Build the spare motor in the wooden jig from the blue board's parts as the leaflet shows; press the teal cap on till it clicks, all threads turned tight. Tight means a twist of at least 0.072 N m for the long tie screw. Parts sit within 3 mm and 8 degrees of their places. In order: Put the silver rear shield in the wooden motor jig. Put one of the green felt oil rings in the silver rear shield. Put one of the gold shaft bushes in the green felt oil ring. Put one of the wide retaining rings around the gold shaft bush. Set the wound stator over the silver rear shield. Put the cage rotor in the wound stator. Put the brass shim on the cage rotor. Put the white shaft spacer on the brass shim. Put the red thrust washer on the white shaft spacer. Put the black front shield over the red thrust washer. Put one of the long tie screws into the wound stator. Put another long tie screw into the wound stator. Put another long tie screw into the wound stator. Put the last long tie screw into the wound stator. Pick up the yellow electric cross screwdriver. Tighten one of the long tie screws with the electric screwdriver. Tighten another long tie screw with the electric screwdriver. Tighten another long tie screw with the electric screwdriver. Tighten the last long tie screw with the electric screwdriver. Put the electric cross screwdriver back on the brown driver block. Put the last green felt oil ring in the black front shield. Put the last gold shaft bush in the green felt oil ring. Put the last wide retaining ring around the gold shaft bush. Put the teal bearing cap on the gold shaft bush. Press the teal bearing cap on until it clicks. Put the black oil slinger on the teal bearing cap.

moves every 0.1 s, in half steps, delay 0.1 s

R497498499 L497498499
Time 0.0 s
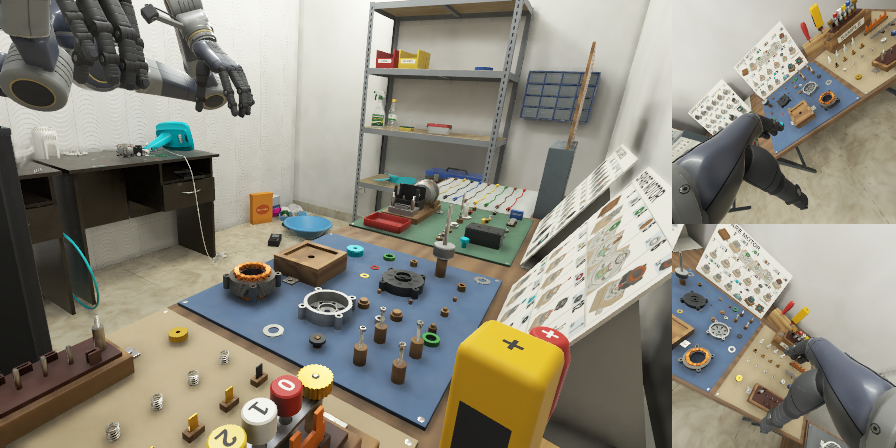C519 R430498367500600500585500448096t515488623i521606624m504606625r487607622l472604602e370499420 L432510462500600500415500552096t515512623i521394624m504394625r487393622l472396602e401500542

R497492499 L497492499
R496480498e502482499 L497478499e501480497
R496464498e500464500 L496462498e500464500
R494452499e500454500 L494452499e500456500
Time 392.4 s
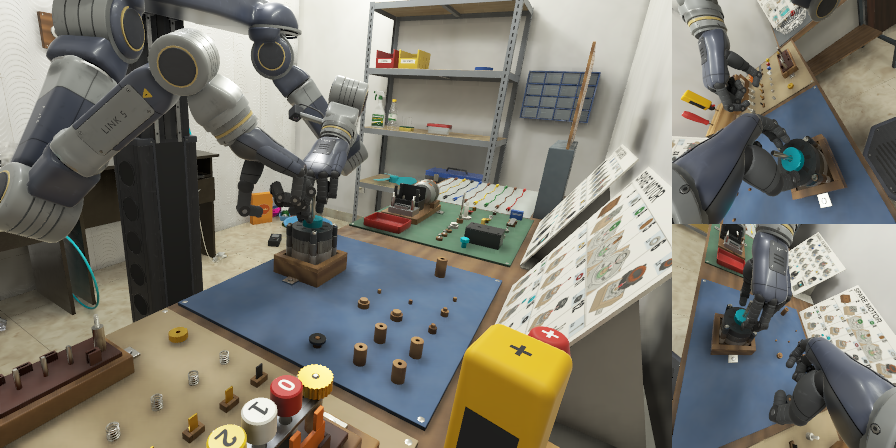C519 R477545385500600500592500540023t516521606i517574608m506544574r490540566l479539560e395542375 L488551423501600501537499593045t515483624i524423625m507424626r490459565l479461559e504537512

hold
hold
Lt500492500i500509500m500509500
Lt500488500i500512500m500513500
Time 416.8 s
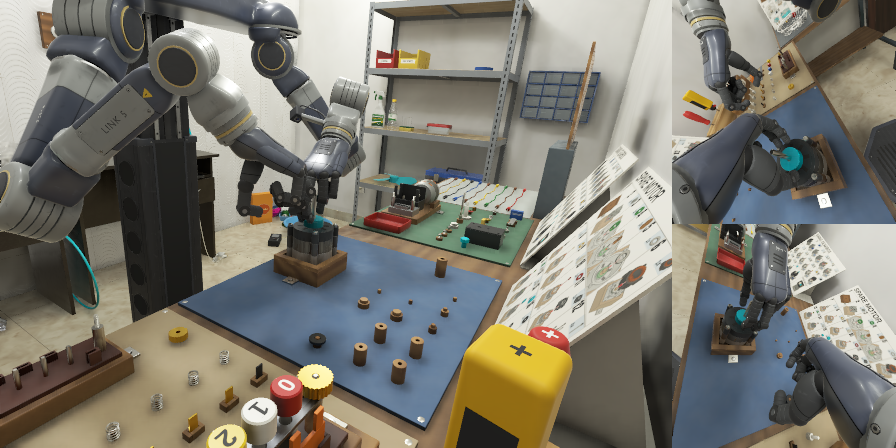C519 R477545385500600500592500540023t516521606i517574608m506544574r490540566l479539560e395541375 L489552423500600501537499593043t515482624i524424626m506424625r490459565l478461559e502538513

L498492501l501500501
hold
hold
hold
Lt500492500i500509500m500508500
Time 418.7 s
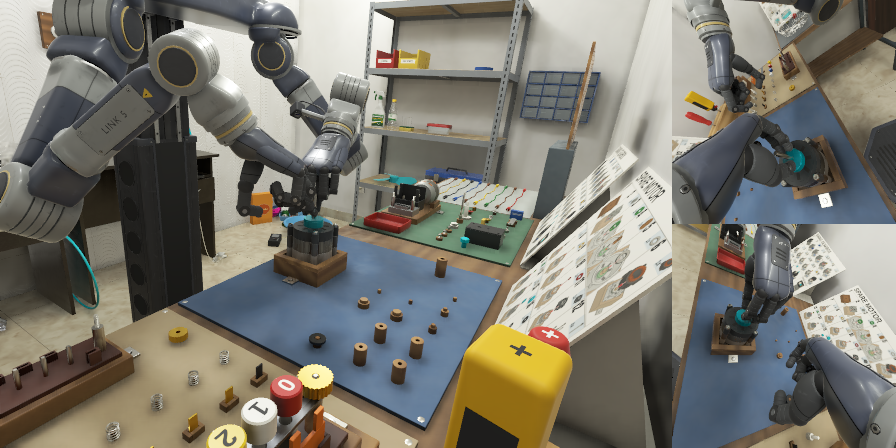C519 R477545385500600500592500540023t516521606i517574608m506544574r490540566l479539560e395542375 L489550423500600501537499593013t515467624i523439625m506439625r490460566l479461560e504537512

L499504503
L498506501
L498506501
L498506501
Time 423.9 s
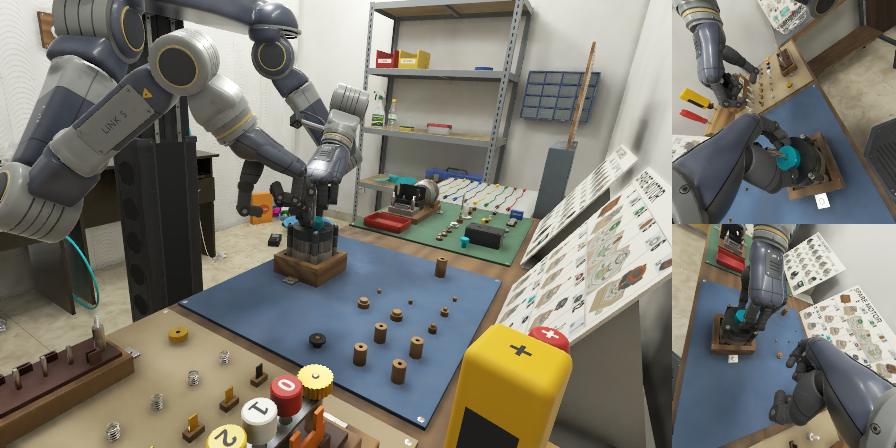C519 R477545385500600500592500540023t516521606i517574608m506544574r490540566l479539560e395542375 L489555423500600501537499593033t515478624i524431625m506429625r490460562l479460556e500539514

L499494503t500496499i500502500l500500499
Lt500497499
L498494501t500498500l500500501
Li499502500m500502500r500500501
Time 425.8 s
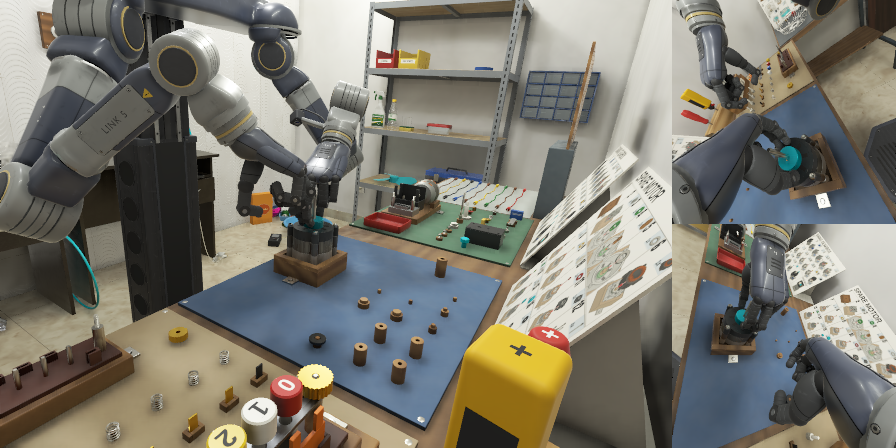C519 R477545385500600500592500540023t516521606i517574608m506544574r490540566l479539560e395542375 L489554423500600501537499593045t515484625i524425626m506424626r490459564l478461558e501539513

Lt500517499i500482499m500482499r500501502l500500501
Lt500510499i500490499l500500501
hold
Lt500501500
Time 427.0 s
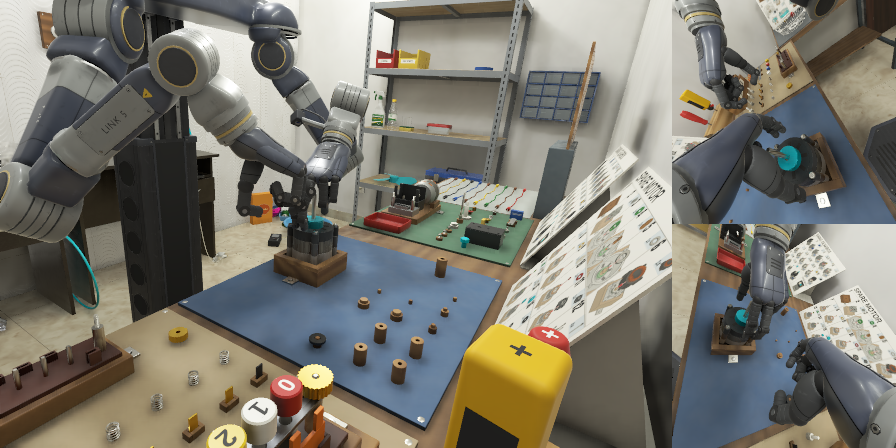C519 R477545385500600500592500540023t516521606i517574608m506544574r490540566l479539560e395542375 L489554423500600501538499593090t515506624i524401625m506401625r490460566l479461559e501539513

L498498501502508499500
L499498503502510499500
L499500503503512498500
L497500502503512498500
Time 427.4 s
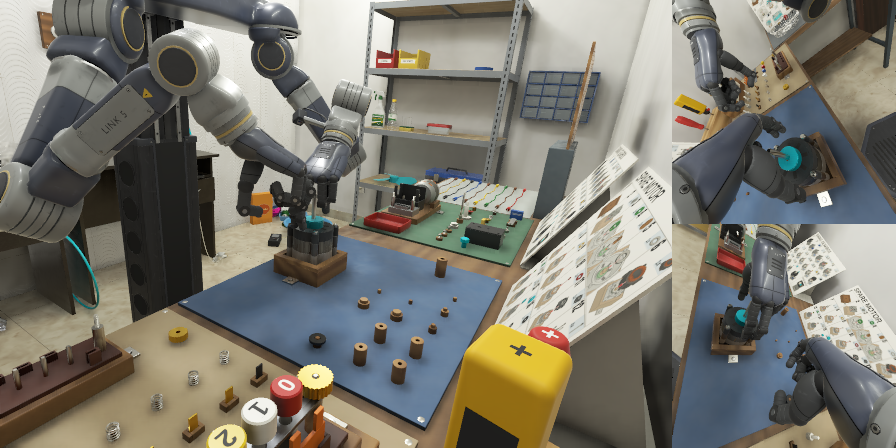C519 R477545385500600500592500540023t516521606i517574608m506544574r490540566l479539560e395542375 L489554423501600502543498590090t515506624i524401625m506401625r490460566l479461559e503537512

L497498502503512498500
L498498501502512499500
L498498501502512499500
L499498503503510501500
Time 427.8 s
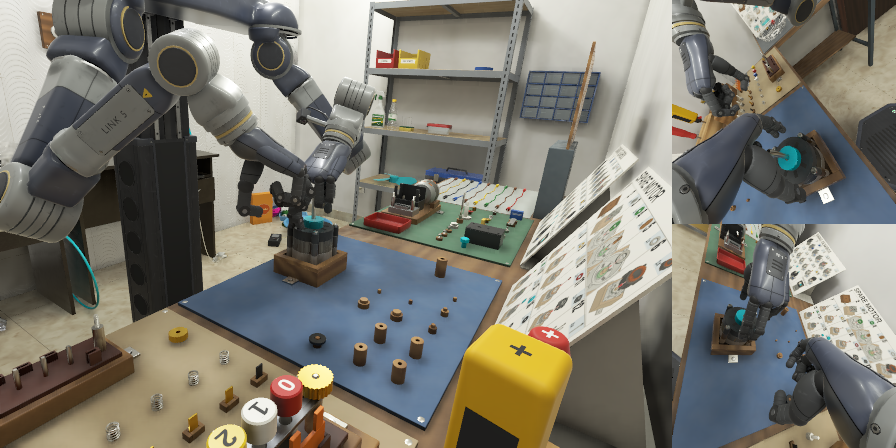C519 R477545385500600500592500540023t516521606i517574608m506544574r490540566l479539560e395542375 L489554423503600504551495586090t515506624i524401625m506401625r490460566l479461559e506535510

L499498503502508499500
L498500501502506499500
L497500502502504499500
L498498501502502499500
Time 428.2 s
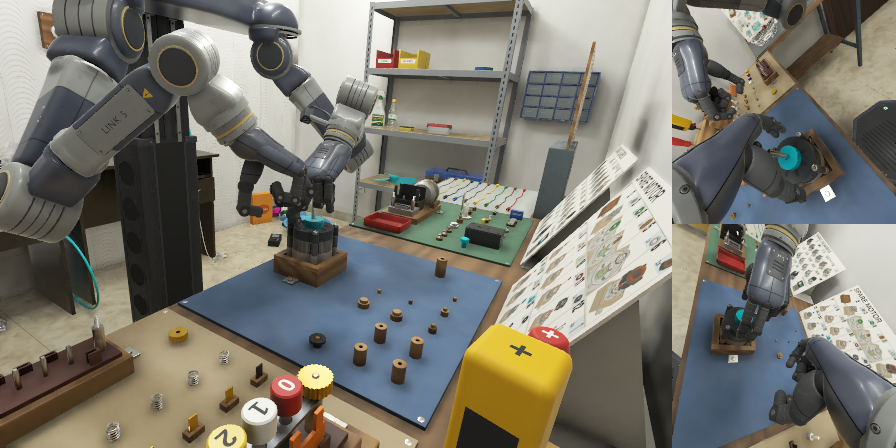C519 R477545385500600500592500540023t516521606i517574608m506544574r490540566l479539560e395542375 L489554423504600506557493582090t515506624i524401625m506401625r490460566l479461559e507534509

L498504501
L499518503
L498524504
L497524502
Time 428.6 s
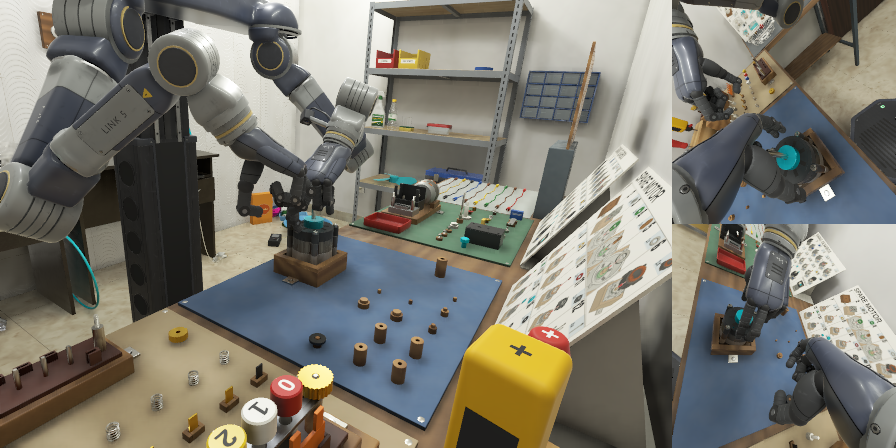C519 R477545385500600500592500540023t516521606i517574608m506544574r490540566l479539560e395542375 L489555423504600507557492582090t515506624i524401625m506401625r490460566l479461559e507534509

L498518501
hold
hold
hold
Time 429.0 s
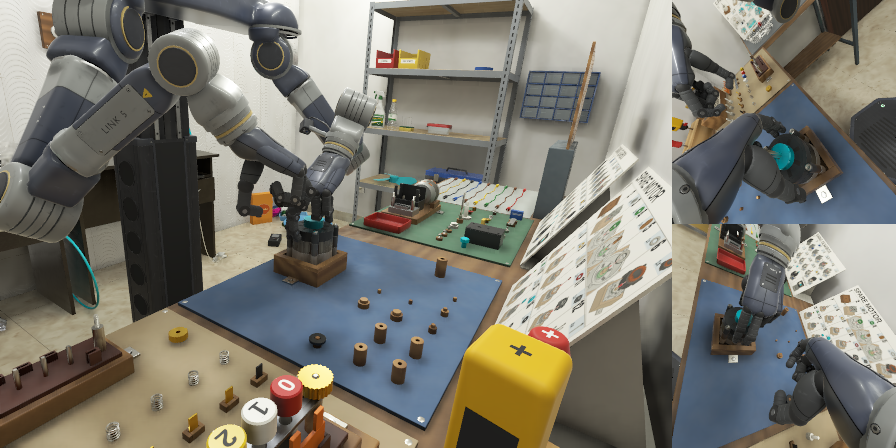C519 R477545385500600500592500540023t516521606i517574608m506544574r490540566l479539560e395542375 L488559423504600507557492582090t515506624i524401625m506401625r490460566l479461559e505536510

Lt500494500i500505500m500506500
hold
Lt500495500i500505500m500505500
Lt500495500i500505500m500505500
Lt500495500i500505500m500505500
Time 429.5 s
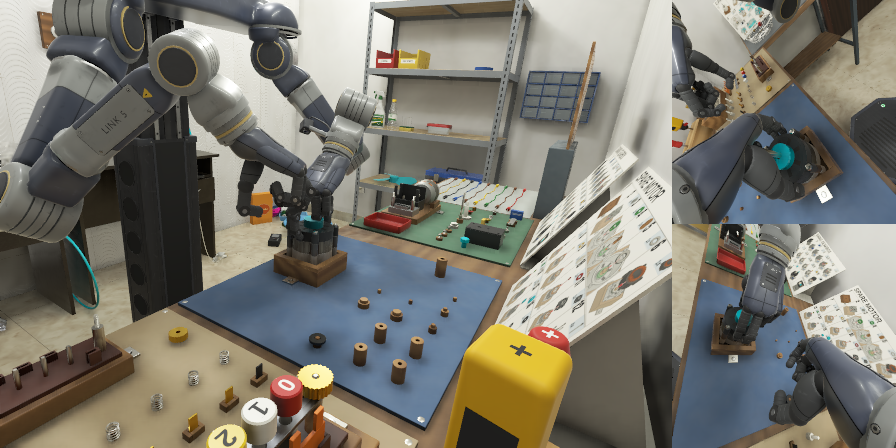C519 R477545385500600500592500540023t516521606i517574608m506544574r490540566l479539560e395542375 L488559423504600506557492582078t515500624i524406625m506406625r490460566l479461559e505536510

Lt500495500i500505500m500505500
Lt500495500i500505500m500505500
Lt499495500i500505500m500505500
L499500503500502500500t499494500i500505500m500505500
Lt499499500i500506500m500500501
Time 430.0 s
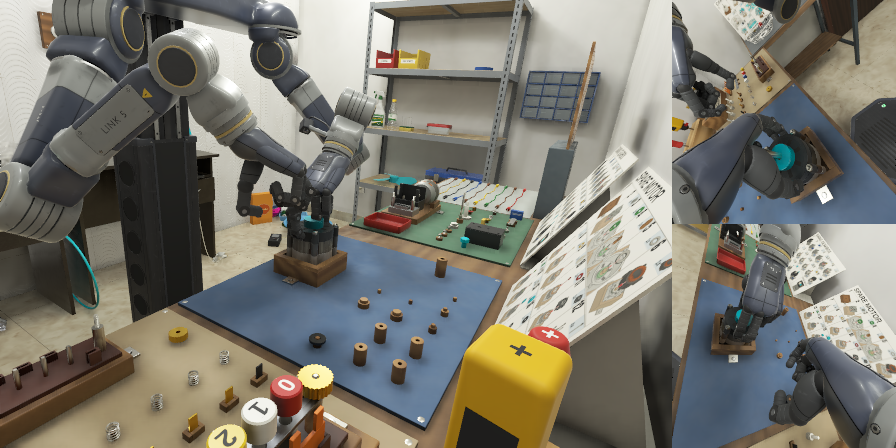C519 R477545385500600500592500540023t516521606i517574608m506544574r490540566l479539560e395542375 L488559423504600506557493582068t516495624i524412625m506411625r490460566l479461559e505536510

hold
Lt499494500i500503500m500503500
Lt500485500i499507500m500508499r500500498l500500498
Lt500477498i499511500m500512498r500500497l501500497
L501500502500498500500t499476498i499512500m500512499r500500497
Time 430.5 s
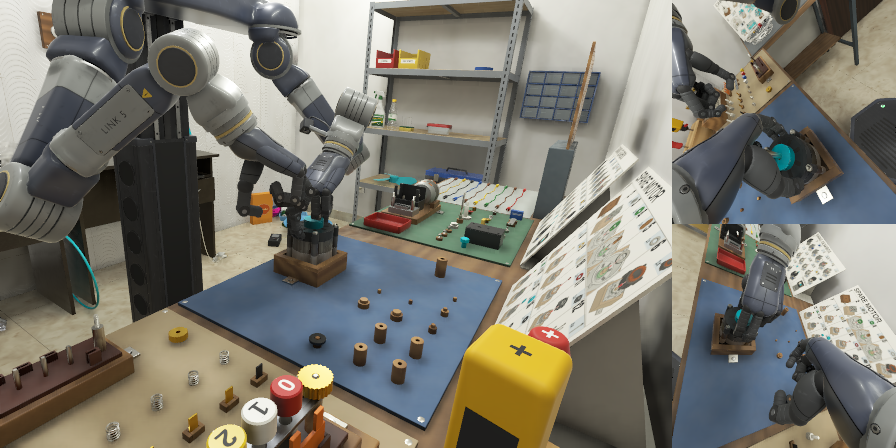C519 R477545385500600500592500540023t516521606i517574608m506544574r490540566l479539560e395542375 L488559423504600506558493581066t518493624i523413625m505412625r490460565l478461558e505536510

L499500503500494500500i500513500m501512499r500500497l501499497e502496503
L499500503502492499500t498477498r500500497
L498502504502492499500r500500497l500500498
L498502504t499477497r500500497l500500498
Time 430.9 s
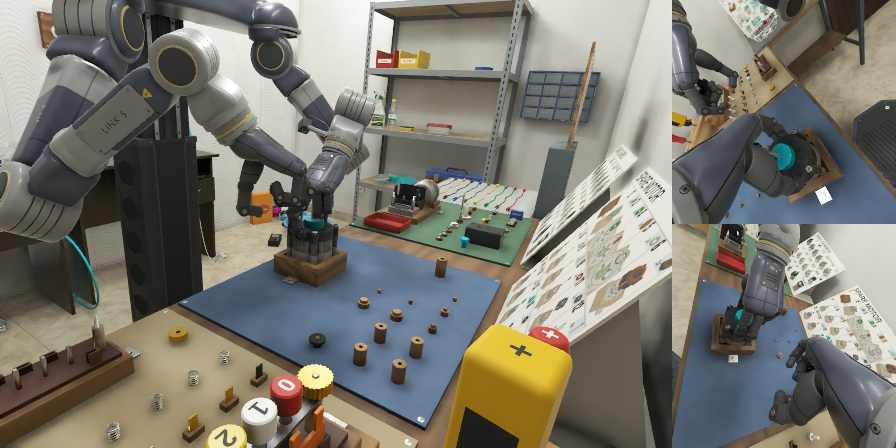C519 R477545385500600500592500540023t516521606i517574608m506544574r490540566l479539560e395541375 L488559423504600506554493584064t517492625i524414626m506412625r491460561l479460555e505536511

L499502503502498499500r500500497l500500498
Ll500499498
Lr499499498l500499498
hold
Ll500499499
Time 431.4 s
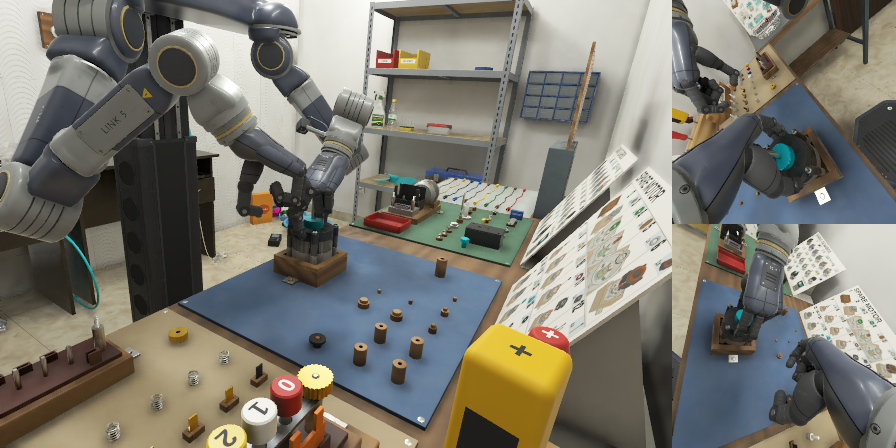C519 R477545385500600500592500540023t516521606i517574608m506544574r490540566l479539560e395541375 L488559423503600506552493585064t516492624i524414626m506412625r490460557l478459552e504536511

Lt500476497r500498499
hold
hold
Lm500513498r500499499
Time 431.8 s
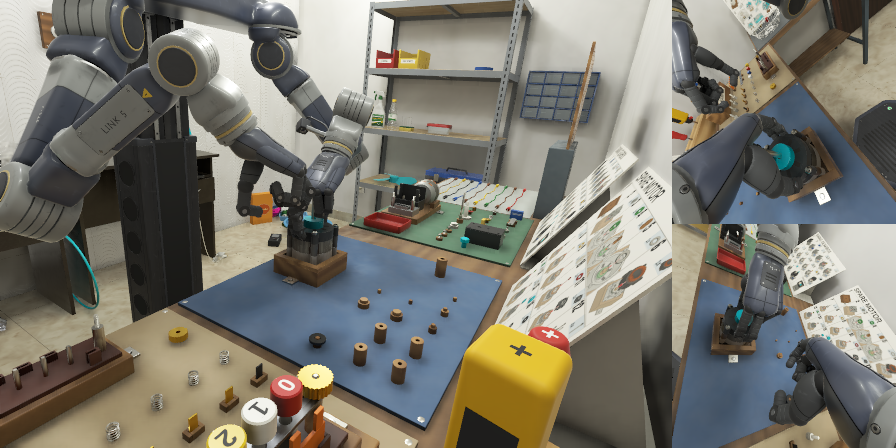C519 R477545385500600500592500540023t516521606i517574608m506544574r490540566l479539560e395541375 L488559423504600506552493585064t516492624i524414626m506412625r490458556l478458551e504536511

Li499513499
hold
L498500504502496499500
L498500504502492499500
L497500502500492500500i498513499
L497500502500492500500
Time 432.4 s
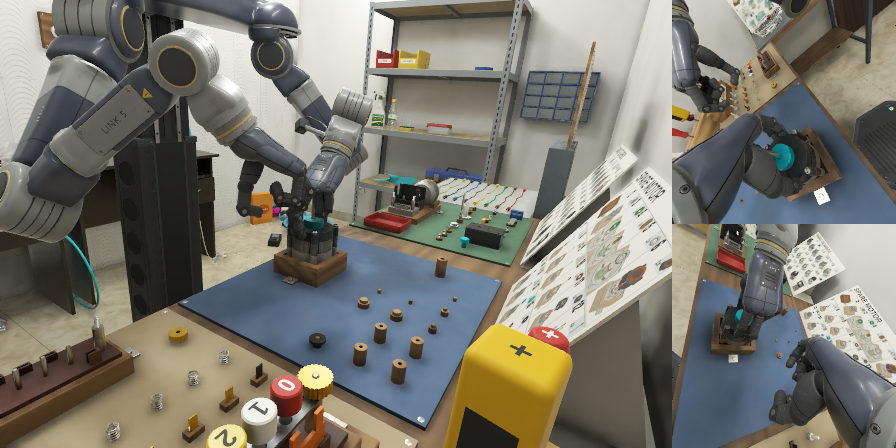C519 R477545385500600500592500540023t516521606i517574608m506544574r490540566l479539560e395541375 L488559423503600506550493586064t515492624i525414625m506412625r490457555l478458551e504537511

L498500504502494499500t502475497
hold
Li499513500
hold
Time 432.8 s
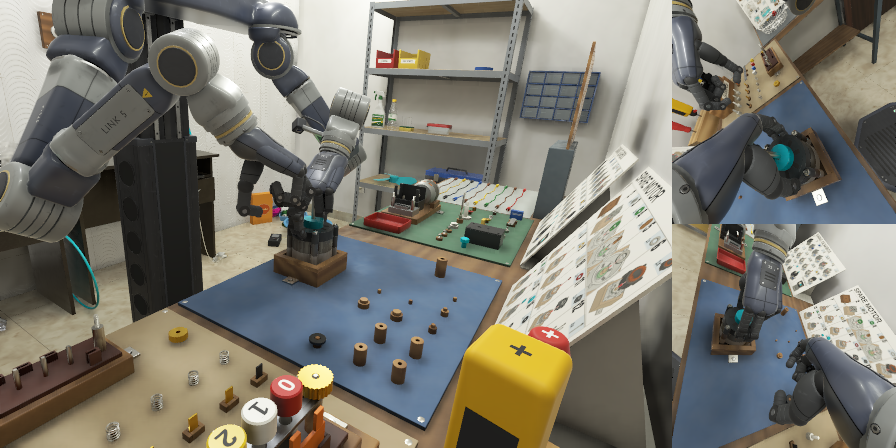C519 R477545385500600500592500540023t516521606i517574608m506544574r490540566l479539560e395541375 L488559423503600506546493588064t513492624i524414625m507412625r490457555l478458551e503537512

hold
hold
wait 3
L498502501500496500500
L498502501500494500500
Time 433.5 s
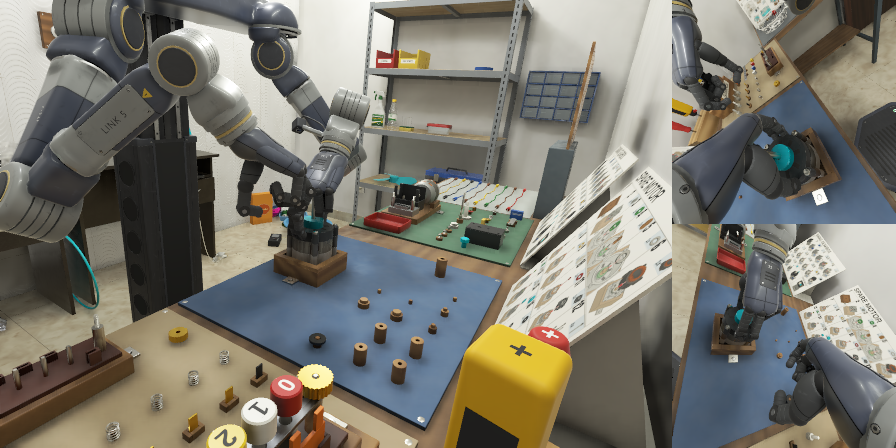C519 R477545385500600500592500540023t516521606i517574608m506544574r490540566l479539560e395541375 L488559423503600506546493588064t513492624i525415626m507412625r490457555l478458551e503537512

L497500502502494499500
L497500502502494499500
hold
hold
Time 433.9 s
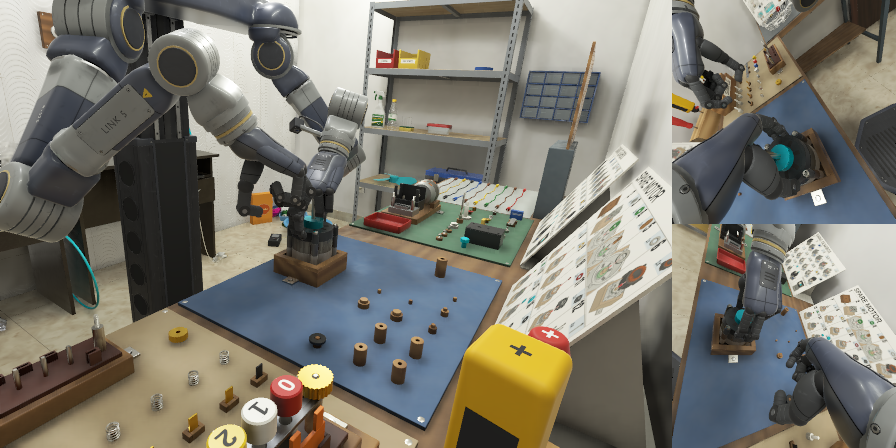C519 R477545385500600500592500540023t516521606i517574608m506544574r490540566l479539560e395541375 L488559423503600507543493590064t512493624i525416626m507412625r490457555l478458551e502538512

L499500503502498499500m499513499
hold
hold
hold
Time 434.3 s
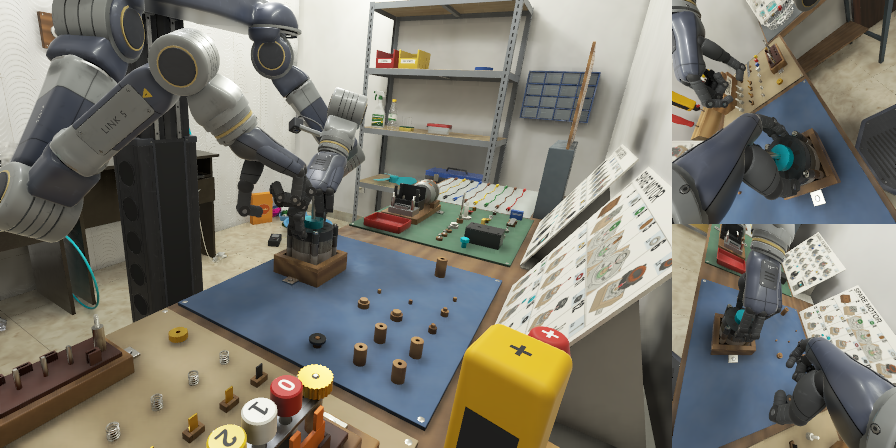C519 R477545385500600500592500540023t516521606i517574608m506544574r490540566l479539560e395541375 L488559423503600507542493591064t512493624i525415626m506412625r490457555l478458551e502538512

hold
hold
hold
L499502503502498499500
L499500503502494499500
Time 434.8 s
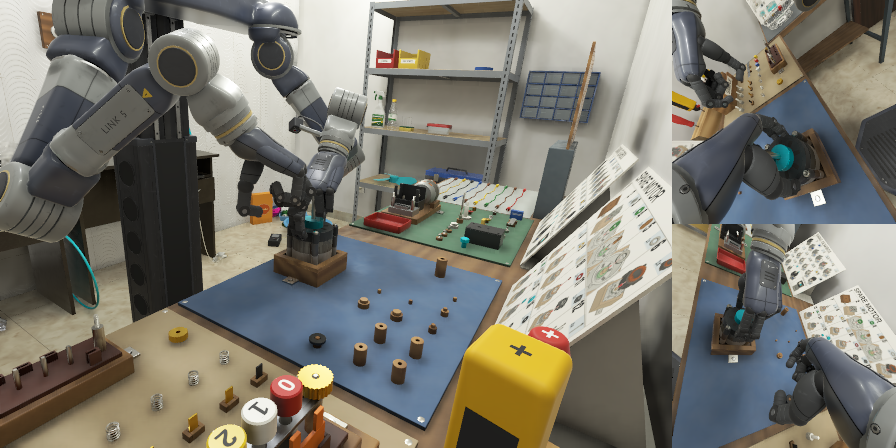C519 R477545385500600500592500540023t516521606i517574608m506544574r490540566l479539560e395541375 L488559423503600506542493591064t512493624i525415626m506412625r490457555l478458551e502538512

hold
L499500503502494499500
L499500503502492499500
hold
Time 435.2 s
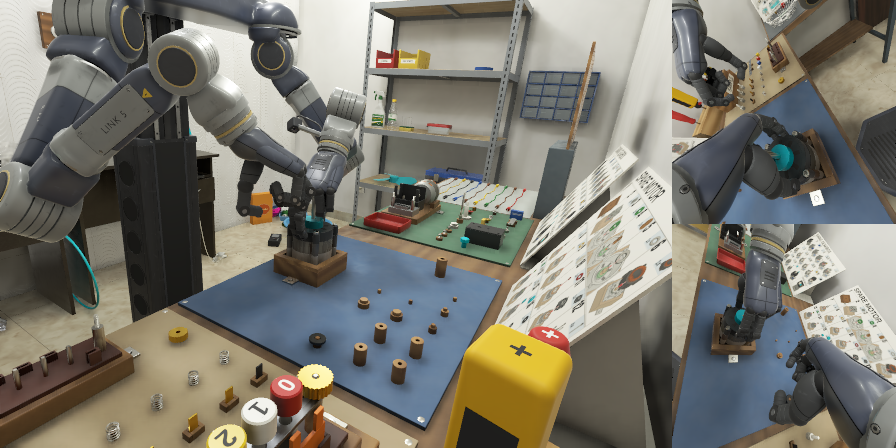C519 R477545385500600500592500540023t516521606i517574608m506544574r490540566l479539560e395541375 L488559423502600507539493592064t512492624i525415626m506412625r490457555l478458551e502538512

L502506503502496499500t504478498i498513499m500514498
L503512505500498500500t504483498i498514499m500515498
Lt503487498i499514498m500515498
Lt500486496i499512498m500515498
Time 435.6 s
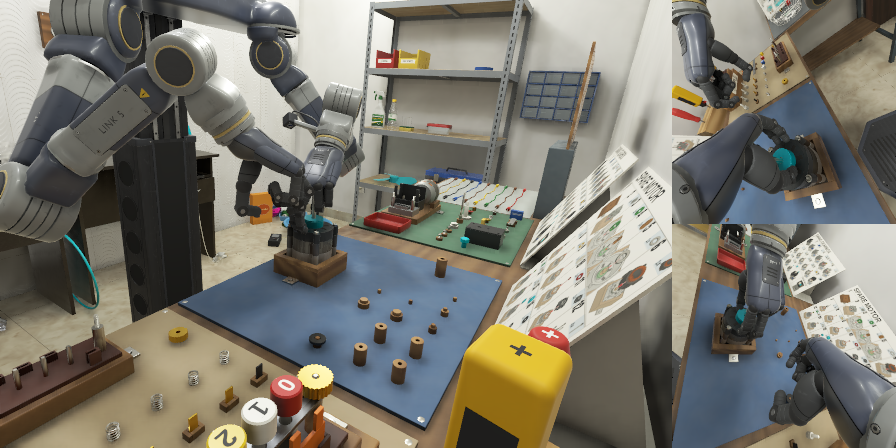C519 R476545385500600500592500540023t516521606i517574608m506544574r490540566l479539560e394541375 L487556422503600506536494593040t517475623i524423625m506418624r490457555l477458551e502538511

hold
Lt497488497i498511499m499515498
Li499508500m499516498
Lt496491498i500504500m499517497
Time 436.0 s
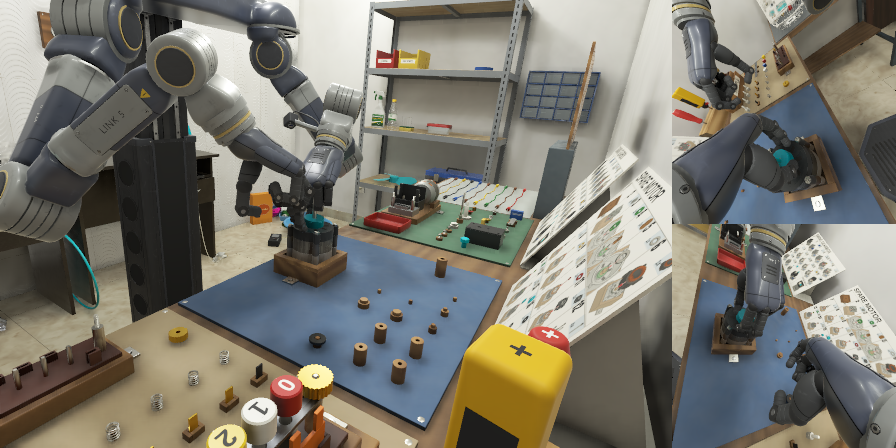C519 R476545385500600500592500540023t516521606i517574608m506544574r490540566l479539560e395541375 L486556423501600504536496593028t521469621i523433623m507419625r490457555l478458551e501539512

Lt495491498i500503500m500518497
Lm500519497
Lt494492498i500501500m500519497
Lt494492498i500501500m500520497
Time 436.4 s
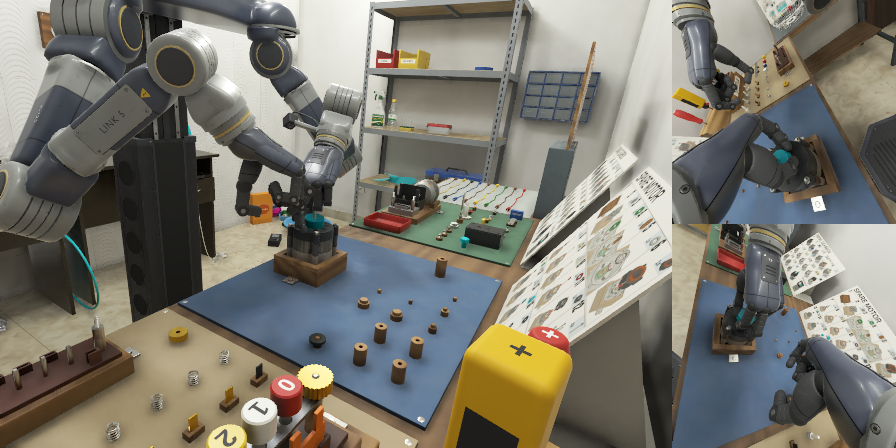C519 R476545385500600500592500540023t516521606i517574608m506544574r490540566l479539560e395541375 L486556423502600504536496593021t523464621i523439623m506419625r490457555l477458551e501539512

hold
Li500502500
Lt493495499m499520497
Li500501500
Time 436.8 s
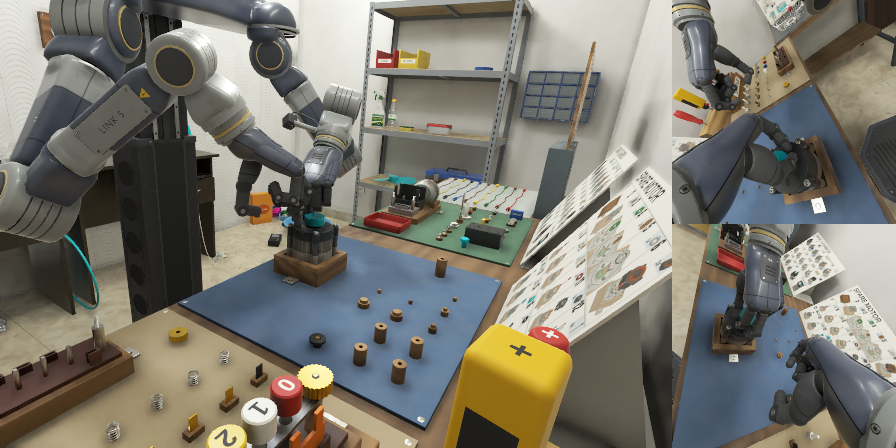C519 R476545385500600500592499540023t516521606i517574608m506544574r490540566l479539560e395541375 L486556422502600503536496593013t524459620i522441623m507421625r490457555l477458551e501539512

Li500501500m499519496
Lt493497499i500502500m499520496
hold
Lt493497499
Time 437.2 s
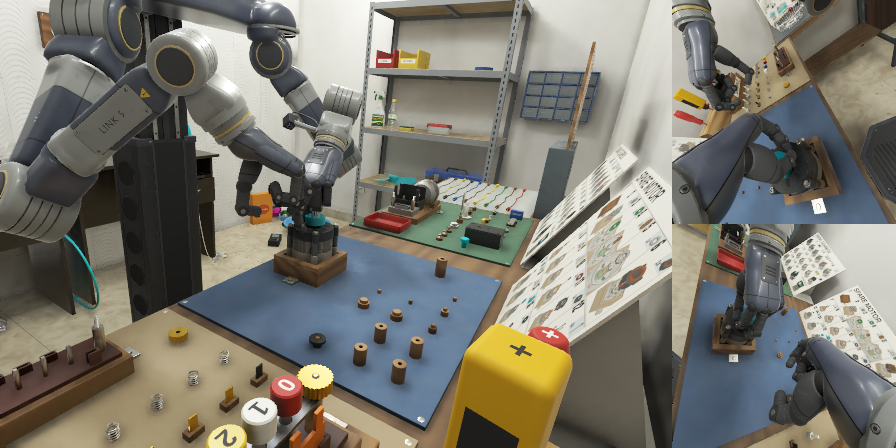C519 R476545385500600500592500540023t516521606i517574608m506544574r490540566l479539560e395541375 L486556422501600503536497593009t525456619i523442623m507422625r490457556l477458551e501539512

Li500502499m498520496
hold
hold
hold
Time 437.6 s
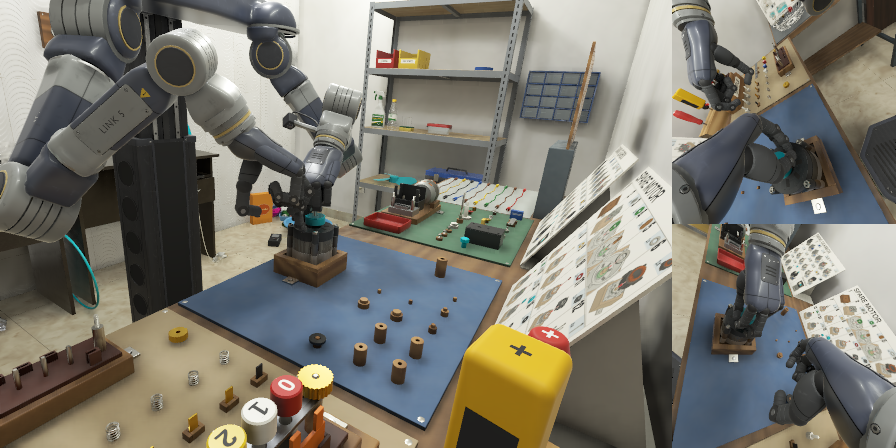C519 R476545385500600500592500540023t516521606i517574608m506544574r490540566l479539560e395541375 L486556422501600503537496593008t524455619i523442623m506422626r490457556l477458551e501539512

hold
Li499504499m500520496
hold
hold
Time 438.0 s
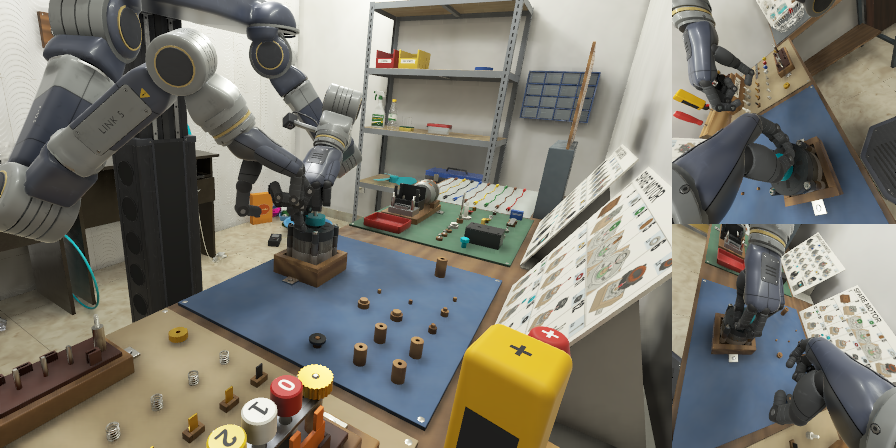C519 R476545385500600500592499540023t516521606i517574608m506544574r490540566l479539560e395541375 L485556422501600503537497593006t524452618i523440624m506423626r490457556l477458551e501539512

Lm499520495
Lt494500501
hold
Li499505498m499520495
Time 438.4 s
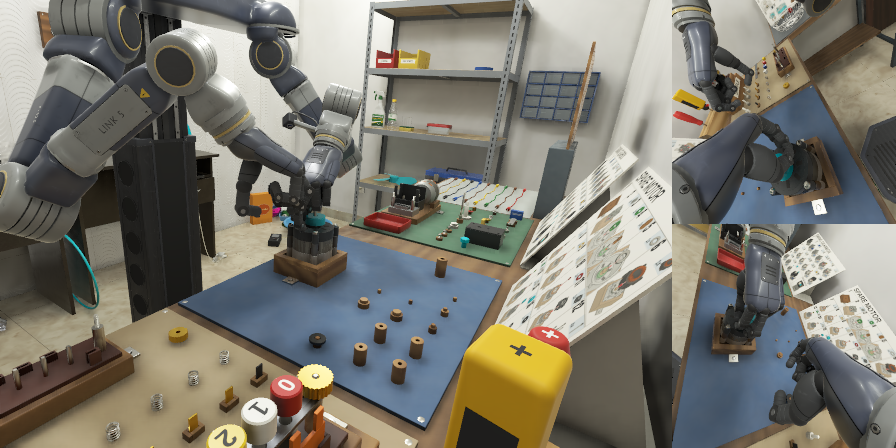C519 R476545385500600500592499540023t516521606i517574608m506544574r490540566l479539560e395541375 L485556422501600503537497593004t523451618i523440624m507423626r490457556l477458551e501539512

Li499506498
Lt495502501
hold
hold
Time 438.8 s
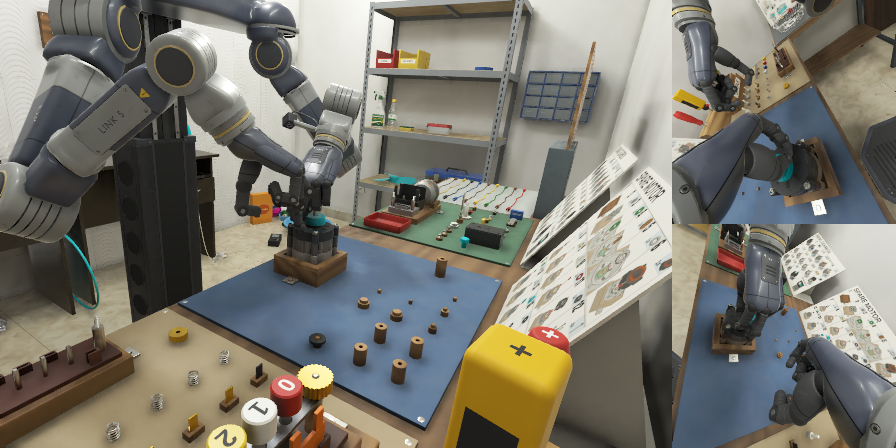C519 R476545385500600500592499540023t516521606i517574608m506544574r490540566l479539560e395541375 L485556422501600503537497593002t522449617i523440624m507424626r490457556l477458551e501539512

hold
hold
Lt494516508i500501501m499502499r500503511l502503508
Lt494517508
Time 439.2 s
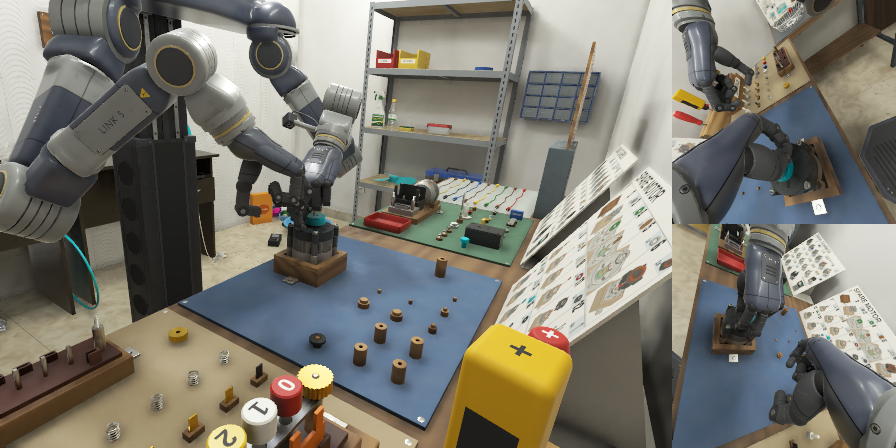C519 R476545385500600500592499540023t516521606i517574608m506544574r490540566l479539560e395541375 L485556422501600503537497593001t521447616i523440624m507424626r490457556l477458551e501539512

Lt494515507i500502501m499502499
Lt492509504i500504500m500501499
Lt492501502i500504501m500501500
Lt493500501i500505500m499501500
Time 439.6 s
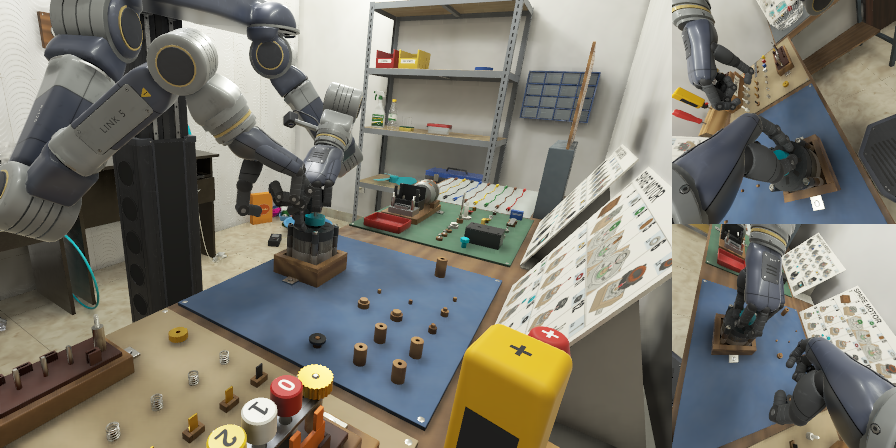C519 R476544386500600500592500540023t516521606i517574608m506544574r490540566l479539560e395541375 L486556423501600505536495593019t522462623i524441625m507416626r490460567l479461559e501538512

Lt496503500i500506500m499501500
Lt498498499i499503499m500502499
Lt499489497i498505498m500506499r500499498l500499499
Lt501480494i498507497m500510499r500500497l500500497
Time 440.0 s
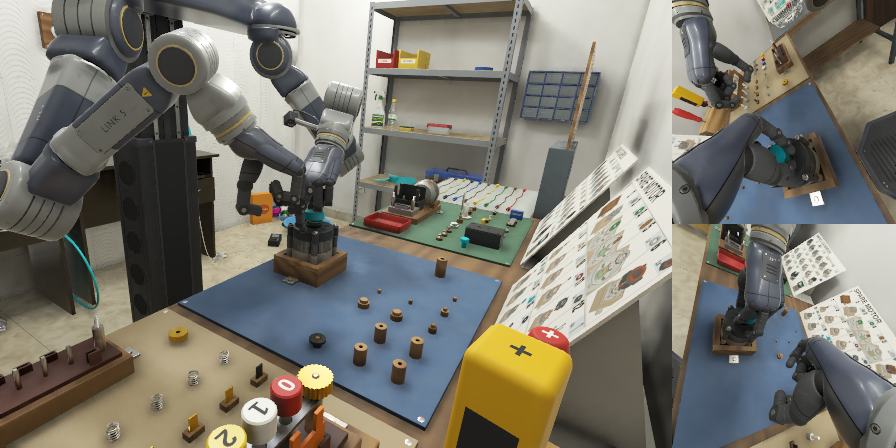C519 R476544386500600500592500540023t516521606i517574608m506544574r490540566l479539560e395541375 L486556424502600506536494593022t516466624i524447626m506413625r490460567l479461559e502538512

Lt501479492i498508496m500512498r500500497l501500497
Lr500500497l501499497
L504500495498500501500t501489496m500505499r500500497
Lt501493498r499500497l500500498
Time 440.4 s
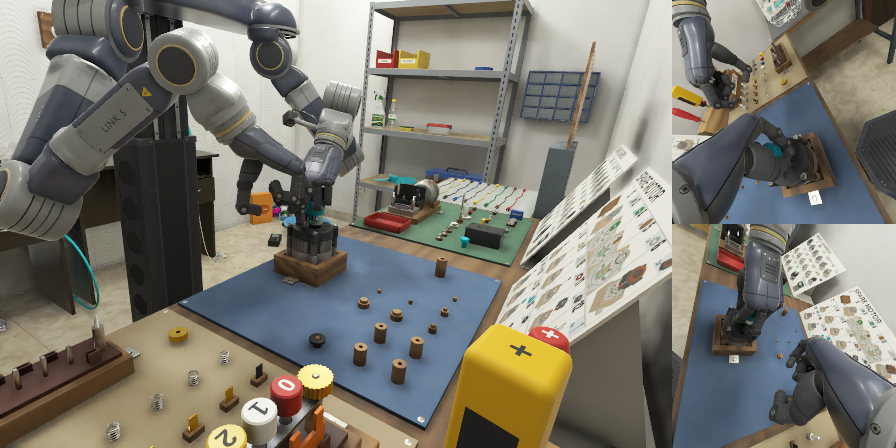C519 R476544386500600500592500540023t516521606i517574608m506544574r490540566l479539560e395541375 L486556425502600507536493593000t516451619i524449624m506423623r491459564l479460556e502538512

Li498505499r499500497l500500498
Lt501493497i498506498m500502500r500500497l500500498
Lt503494498r500500497l501499498
Lt503493498i498505498m500502500r500499497l501499498
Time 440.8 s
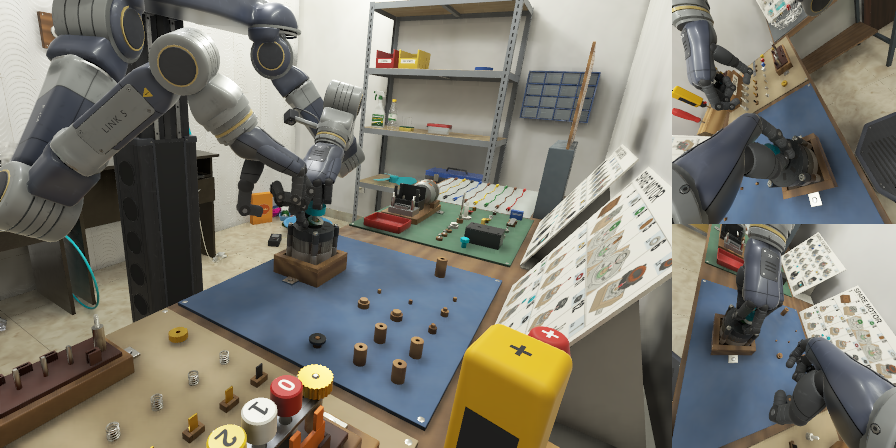C519 R477544386500600500592500540023t516521606i517574608m506544574r490540566l479539560e395541375 L486555424500600506537494593000t514448619i523453623m506425623r490459561l478460554e502538512

Lt502497500i499504499m500500501l500499498
Lt500501500i501502501m500498501r500499497l500499498
Lt499501499m500499500l500499498
Lt498502500i501501500m500499500r500499498
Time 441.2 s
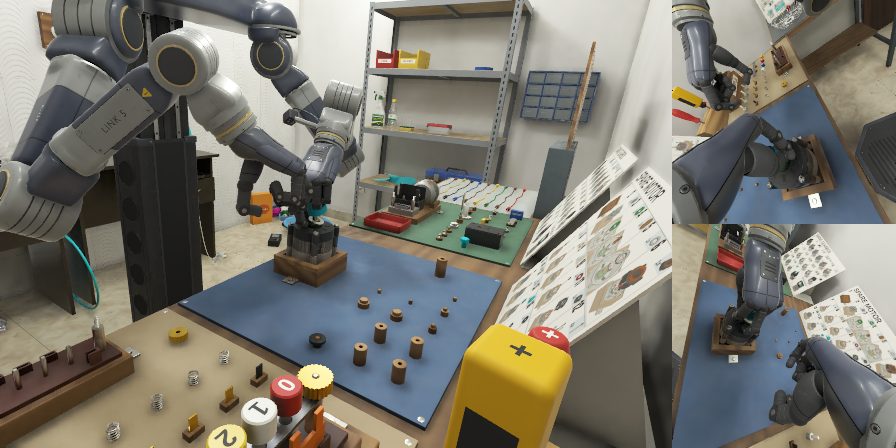C519 R477544385500600500592500540023t516521606i517574608m506544574r490540566l479539560e395541375 L486555424501600506537494593000t516446619i523454624m506426624r490458557l478458551e502538512

Lt500494496i499504498m500504499
Lt498492495i499505497m500505499
Lt498494496i499504498m500503499
Lt497494496i499503499m500501500
